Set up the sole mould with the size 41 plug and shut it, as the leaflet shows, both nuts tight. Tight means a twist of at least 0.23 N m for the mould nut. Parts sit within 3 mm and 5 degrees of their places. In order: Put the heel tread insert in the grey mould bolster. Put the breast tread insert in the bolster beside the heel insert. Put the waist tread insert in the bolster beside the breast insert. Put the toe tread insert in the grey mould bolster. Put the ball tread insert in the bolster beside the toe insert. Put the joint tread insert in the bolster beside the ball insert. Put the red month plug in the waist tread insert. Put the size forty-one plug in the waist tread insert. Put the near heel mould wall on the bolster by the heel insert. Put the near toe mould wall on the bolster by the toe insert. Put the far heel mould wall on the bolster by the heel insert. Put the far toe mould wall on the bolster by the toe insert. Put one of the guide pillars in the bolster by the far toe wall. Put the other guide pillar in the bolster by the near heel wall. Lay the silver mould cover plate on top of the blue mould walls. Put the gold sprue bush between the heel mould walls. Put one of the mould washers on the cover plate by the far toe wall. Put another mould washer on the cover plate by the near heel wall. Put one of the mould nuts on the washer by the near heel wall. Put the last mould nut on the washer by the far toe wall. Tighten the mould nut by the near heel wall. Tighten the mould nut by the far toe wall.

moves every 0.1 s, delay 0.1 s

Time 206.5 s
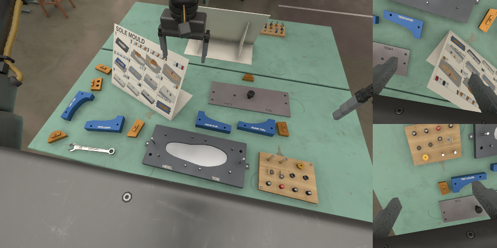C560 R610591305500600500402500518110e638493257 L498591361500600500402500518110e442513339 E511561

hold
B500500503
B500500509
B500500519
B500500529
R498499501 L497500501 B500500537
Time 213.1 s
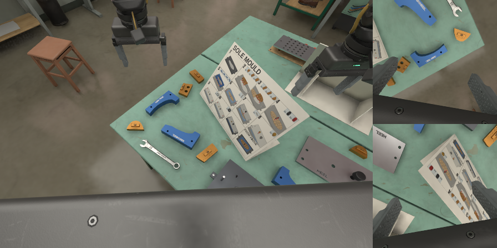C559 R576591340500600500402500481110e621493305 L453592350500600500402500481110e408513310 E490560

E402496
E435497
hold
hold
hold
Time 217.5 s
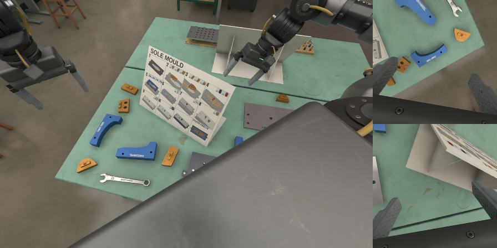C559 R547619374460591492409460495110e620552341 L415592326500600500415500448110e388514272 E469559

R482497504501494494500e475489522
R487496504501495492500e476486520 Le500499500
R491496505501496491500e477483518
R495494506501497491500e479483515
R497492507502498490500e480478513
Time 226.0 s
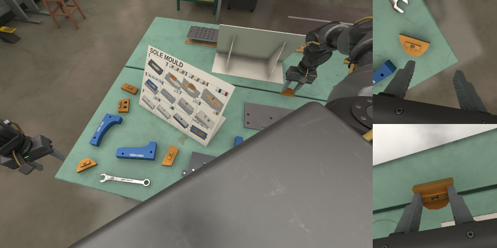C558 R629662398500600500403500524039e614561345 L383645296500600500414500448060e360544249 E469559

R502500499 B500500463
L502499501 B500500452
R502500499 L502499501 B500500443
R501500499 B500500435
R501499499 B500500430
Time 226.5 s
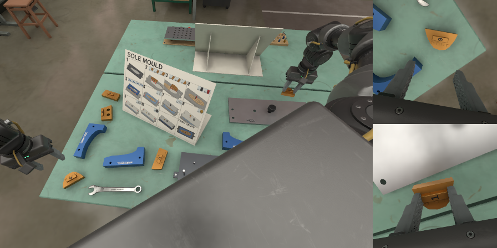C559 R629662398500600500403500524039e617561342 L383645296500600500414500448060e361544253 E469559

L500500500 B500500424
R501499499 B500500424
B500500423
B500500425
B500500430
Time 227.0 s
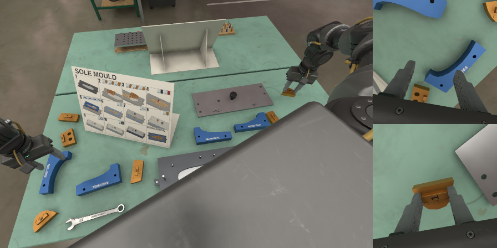C559 R630662397500600500403500524039e615561345 L383645296500600500414500448060e360544249 E469559

B500500436
R499499500 B500500446
R498499500 B500500454
L499500499 B500500466
R498499500 B500500478
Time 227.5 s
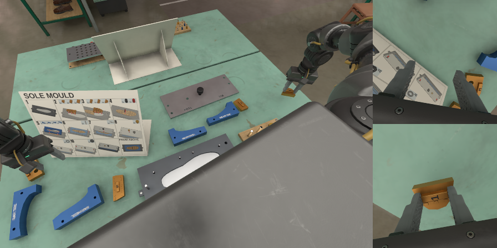C559 R629662398500600500403500524039e614561345 L383645296500600500414500448060e360544249 E469559

L498500498 B499500489
R497498501 B493500488
B482500475
R502499498 L502499499 B471501458
R507499495 B466502448
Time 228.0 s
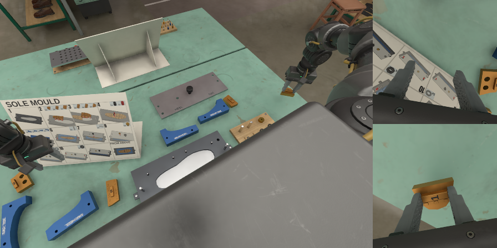C559 R629662397501600499403501524039e616561344 L384646295501600500414500448060e362544248 E469559

B468501451
B475501464
R493499503 B488500484
R491498504 L492505502
hold
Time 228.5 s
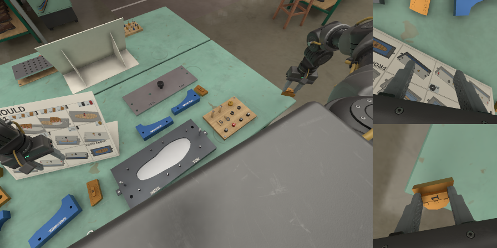C558 R629662398500600501403499524039e613561346 L382645296500600500414500448060e359544250 E469559

hold
hold
hold
hold
L498502500
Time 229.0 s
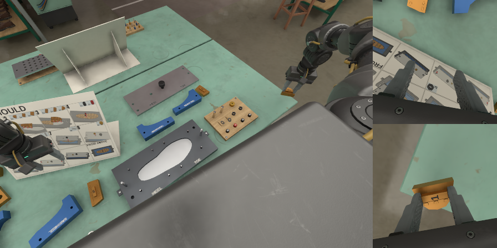C558 R629662398500600500403500524039e613561345 L382645296500600500414500448060e359544249 E469559

hold
hold
hold
R493498498500497500500
R482496496500494500500
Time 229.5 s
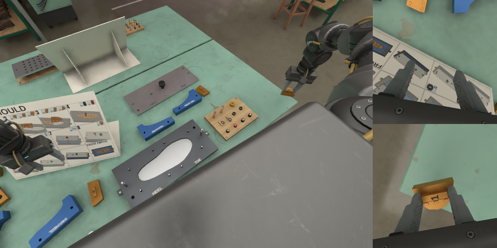C558 R629662398500600500403500524039e614561345 L383645296500600500414500448060e360544249 E469559

R465492493500488500500
R453489488500484500500
R443488485500480500500
R441488483499479501500
R439489483499478501500
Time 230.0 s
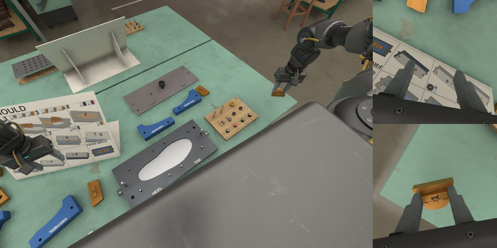C559 R611658393501600501400501502039e619556341 L383646296500600500414500448060e360544249 E469559

R438490482499478501500
R438491479500477500500e491495509
R439492478500477500500e487495512
R440493476499477500500
R440493475499477500500
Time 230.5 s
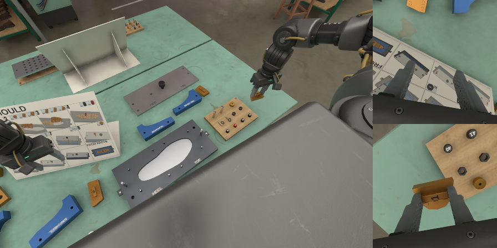C558 R577653382500600501408501460039e614554346 L383646296500600500414500448060e360544249 E469559

R440494474499477501500
R440496473499477501500
R442497471499477500500e464502523
R443497469500477500500e458499524
R444498468500477500500
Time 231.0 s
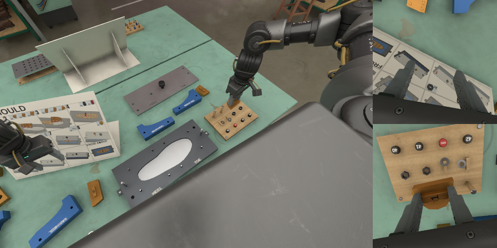C559 R548651368500600500432500427039e598555357 L383645296500600500414500448060e360544249 E469559

R445499468500477501500
R446500466499477500500
R446501465499477500500
R446502463500477500500e435503515
R446503461500476501500e429496511
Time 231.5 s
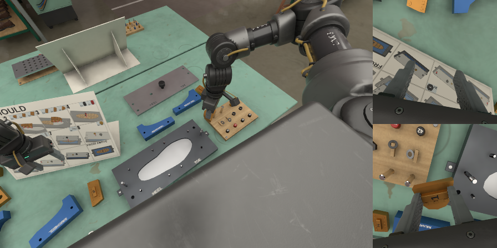C559 R520651351500600500466500406039e570558365 L383646296500600500414500448060e360544249 E469559

R447503460500476501500e426498505
R449504460500477500500e427505499
R451507458499477500500e429510493
R452507458499477500500
R453507457500478501500e430503483
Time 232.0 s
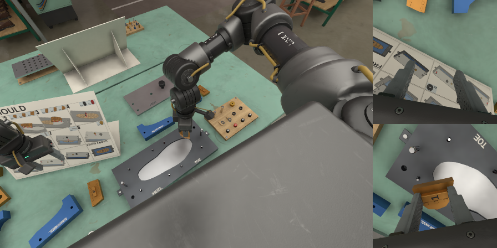C558 R497653332500600500503500400039e541559366 L383645296500600500414500448060e360544249 E469559

R454508455500478501500e429500477
R455508455500478500500e433503472
R455508453500478500500e438508468
R459508455500479500500e445509466
R463507457500480501500
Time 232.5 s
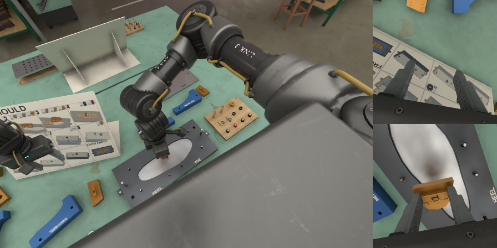C558 R473658308501600500544500410039e501562350 L383646296500600500414500448060e360544249 E469559

R472505467500485501500
R482503479500490501500
R492501491
R498500497
hold
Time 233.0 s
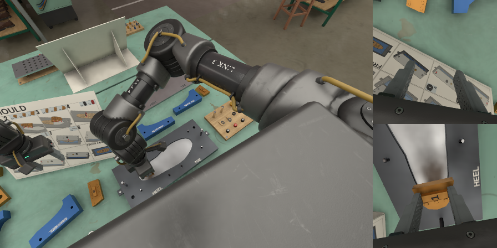C558 R462660295500600500560500420039e491564341 L383646296500600500414500448060e360544249 E469559

hold
hold
R499504501
R499510502
R499517502
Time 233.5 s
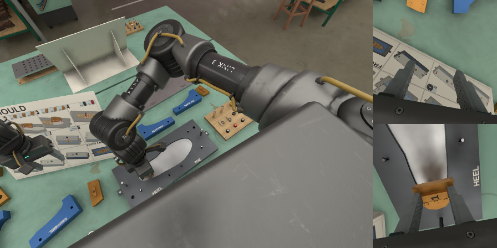C558 R462660295500600500560500420039e491565341 L383646296500600500414500448060e360544249 E469559

R499520502
R499517501500500500500
R500511500
hold
R500501500
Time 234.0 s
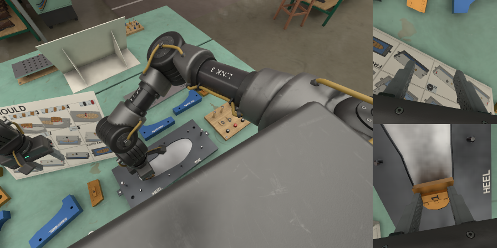C558 R462669296500600500560500420039e492571340 L383646296500600500414500448060e360544249 E469559

hold
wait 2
R497501498
R494501496
R493502494
R495501495
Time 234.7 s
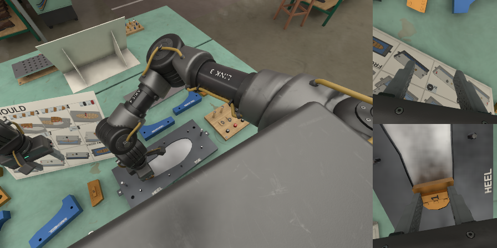C559 R460669295500600500560500420039e491572338 L383645296500600500414500448060e360544249 E469559

hold
R499500499500500500510
R500500500500500500509
hold
hold
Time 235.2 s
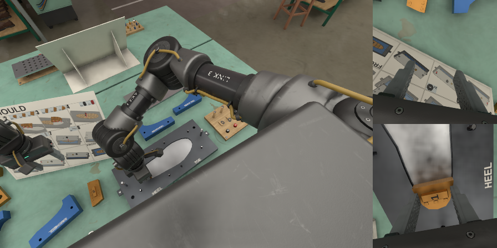C558 R459670294500600500560500420049e490572338 L383645296500600500414500448060e360544249 E469559

hold
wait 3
R500492500
R501484501500500500510
R505480509e505482510
R511483520500499500500e513481517
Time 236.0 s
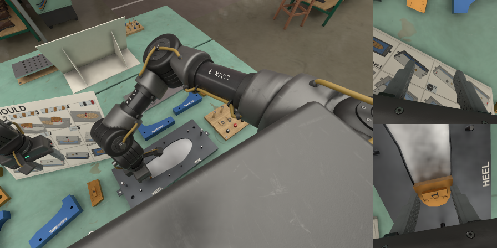C558 R459666295500600500560500420050e491568340 L383646296500600500414500448060e360544249 E469559

R519488535e526483526
R526493546500498500500
R529496551500498500500
R530496552499498500500
R530496553500498499500
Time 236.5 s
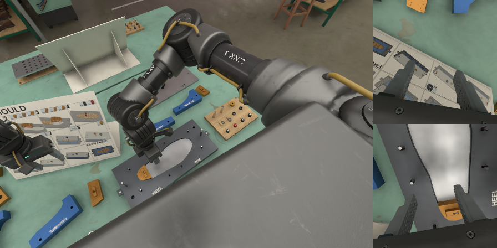C559 R470661314500600500562500422058e509561354 L383645296500600500414500448060e360544249 E469559

R530496552500498499500e546486523
R530496552500498500500e545486519
R529495553500498500500
R530497552500498500500
R529498553500498500500
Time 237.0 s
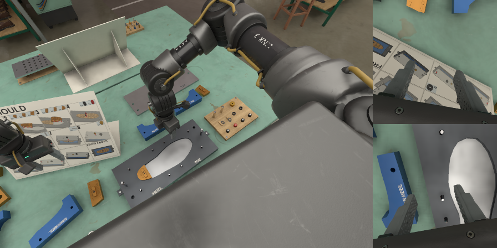C558 R484659341500600500565500424058e532555364 L383645296500600500414500448060e360544249 E469559

R530500552500498500500
R529501552500498500500e533493505
R529503552501498500500e529493503
R529503553501498500500e527500502
R529505552500498500500e525508501
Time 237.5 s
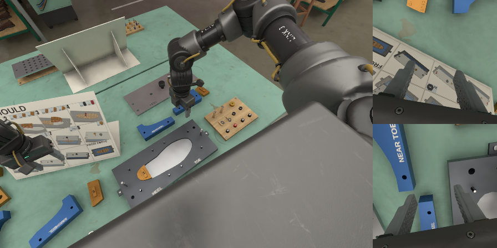C558 R498659368500600500568500427058e548553367 L383645296500600500414500448060e360544249 E469559

R529505552500498500500
R530505551500498500500
R530504551501498500500
R528504551501498500500
R526504549501498500500e496511499
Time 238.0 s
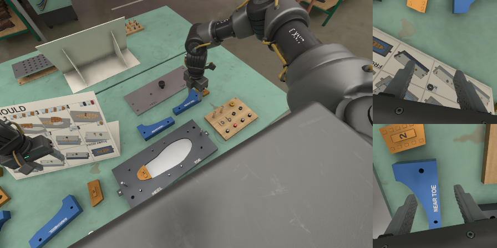C559 R512662391500600499570499429058e554556367 L383646296500600500414500448060e360544249 E469559

R521503538e495513499
R514502525501499500500
R506501512
hold
hold
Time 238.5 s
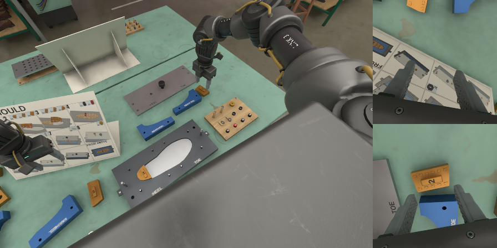C559 R520663408500600500572500431058e552560366 L383645296500600500414500448060e360544249 E469559

hold
hold
R502506502
R502513504
R503521504
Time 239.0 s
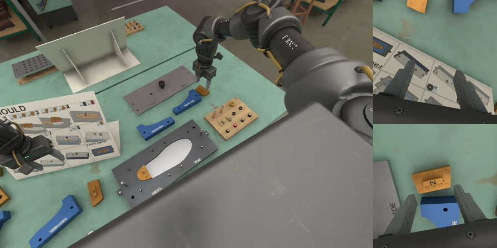C558 R521665409500600500572500431058e552561366 L383645296500600500414500448060e360544249 E469559

R502525504
R501523502
R500515501500500500500
R500506500
hold
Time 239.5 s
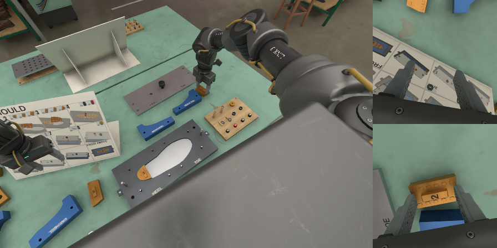C559 R522675410500600500572500431058e546570364 L383646296500600500414500448060e360544249 E469559

R500500500
hold
hold
R500500500500500500460
R500499500500500500460
R500499500500500500460
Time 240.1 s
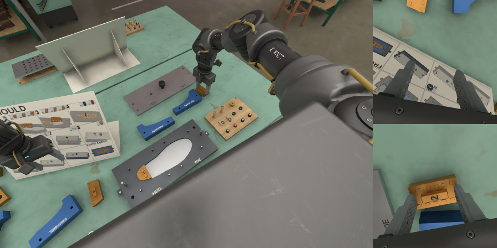C559 R522675410500600500572500431058e546570364 L383646296500600500414500448060e360544249 E469559

R500500500500500500460
R500500500500500500460
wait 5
R500492499
R500484499
R499475498
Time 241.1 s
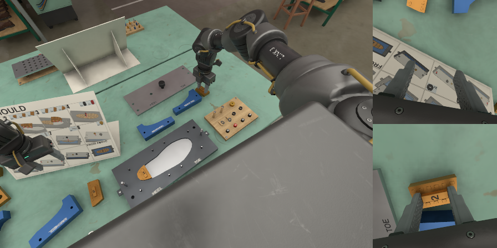C559 R521673410500600500572500431039e548567365 L383646296500600500414500448060e360544249 E469559

R497472493
R491477480500501500500
R484486465499502500500
R478492454499502500500e513488501
R476495449499502500500e507492501
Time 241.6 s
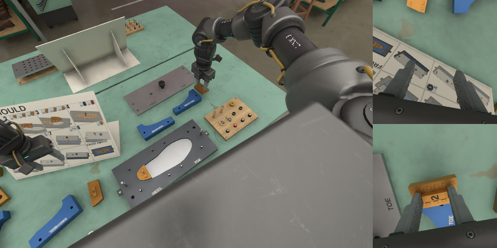C559 R517663401500600500571500429039e556559367 L383645296500600500414500448060e360544249 E469559

R475497448500502500500e503496500
R475498448500502500500e497499500
R475498448499502500500
R475498448499502500500
R476498448499502500500
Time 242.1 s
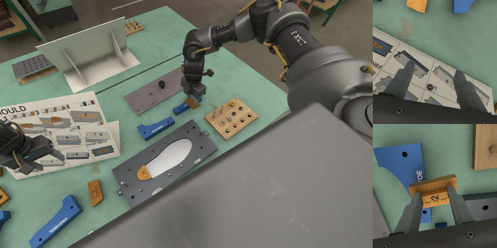C558 R505662375500600500568500427039e554558367 L383646296500600500414500448060e360544249 E469559

R475498448500502500500
R475498448500502500500
R475499448500502500500e469506497
R475499448499502500500e464506495
R475498449499502500500e461506493
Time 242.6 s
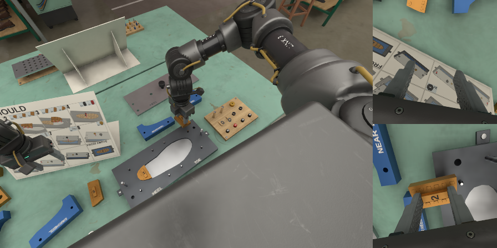C558 R494661351500600500566500425039e544561366 L383646296500600500414500448060e360544249 E469559

R476498449500502500500e458508490
R476499448500502500500e457509488
R476499447500502500500e454511484
R475498448499502500500e452507481
R475498449499502500500e447498477
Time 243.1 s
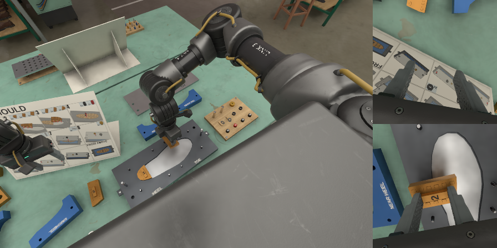C559 R482661325500600500563500422039e523565360 L383646296500600500414500448060e360544249 E469559

R477498452500502500500e449494476
R483499463500502500500e462498479
R489499476
R495499489
R499499497
